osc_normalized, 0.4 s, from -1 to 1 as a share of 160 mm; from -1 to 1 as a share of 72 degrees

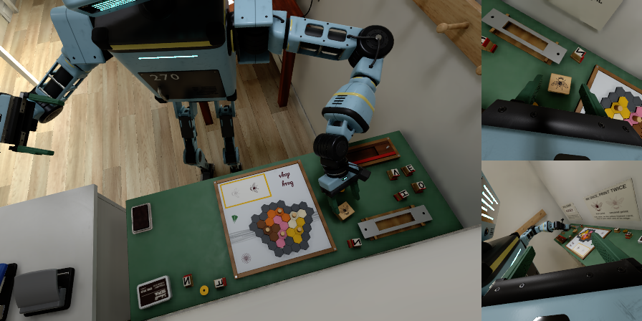R 397 -236 381, 17 98 -7, 91 -18 -38, 110. L 494 525 74, 54 35 -77, 54 -84 0, 72. Base. Camera 727 242 847, -45 -5 -89, -1 100 -6

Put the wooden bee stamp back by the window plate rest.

[0.000, 0.000, 0.000, 0.000, 0.000, 0.000, -1.00, -0.242, -0.154, 0.354, 0.010, -0.024, -0.002, -0.31, 0.000, 0.000, 0.000]
